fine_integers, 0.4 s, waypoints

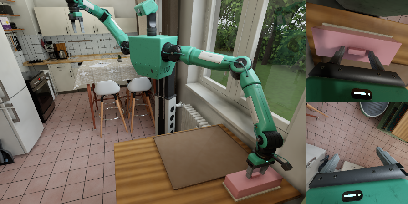R 397 -418 709, 0 0 -100, 0 100 0, 110. L 288 862 95, -1 -1 -100, 83 -56 0, 70. Base. Camera 996 850 757, -66 -60 -45, -66 75 -2
39682,-41786,70916,8,-31388,1,11000,28755,86218,9533,27757,14681,-152,7030,0,0,0

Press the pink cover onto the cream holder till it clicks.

39656,-41883,70896,6,-31400,-25,11000,27917,83721,16897,27827,14723,-129,11000,-3,6,4
